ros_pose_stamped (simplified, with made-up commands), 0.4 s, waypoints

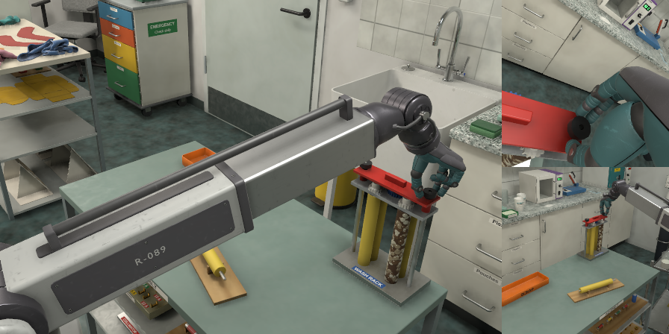R 852 76 276, 0 1 -100, 100 -8 0, 30, tips 16 25 121, 23 70 123, 7 71 122, -8 28 69, -18 32 60. Base. Camera 147 -568 818, 37 79 -49, 91 -41 2
pose: {position: {x: 0.8516, y: 0.0762, z: 0.2759}, orientation: {x: -0.736, y: -0.677, z: -0.002, w: 0.005}}
gripper: {position: 0.0301}
thumb: {thumb_x: 0.0159, thumb_y: 0.0252, thumb_z: 0.1214}
index: {index_x: 0.0233, index_y: 0.0698, index_z: 0.1228}
middle: {middle_x: 0.0067, middle_y: 0.0708, middle_z: 0.1224}
ring: {ring_x: -0.0082, ring_y: 0.0281, ring_z: 0.0685}
little: {little_x: -0.0177, little_y: 0.0317, little_z: 0.0602}
base: {forward: 0.0000, left: 0.0000, turn_left: 0.000}

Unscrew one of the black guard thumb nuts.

pose: {position: {x: 0.8523, y: 0.0777, z: 0.2760}, orientation: {x: -0.947, y: -0.322, z: -0.003, w: 0.000}}
gripper: {position: 0.0319}
thumb: {thumb_x: 0.0151, thumb_y: 0.0241, thumb_z: 0.1214}
index: {index_x: 0.0233, index_y: 0.0708, index_z: 0.1228}
middle: {middle_x: 0.0068, middle_y: 0.0708, middle_z: 0.1227}
ring: {ring_x: -0.0083, ring_y: 0.0307, ring_z: 0.0761}
little: {little_x: -0.0185, little_y: 0.0323, little_z: 0.0673}
base: {forward: 0.0002, left: -0.0001, turn_left: 0.000}
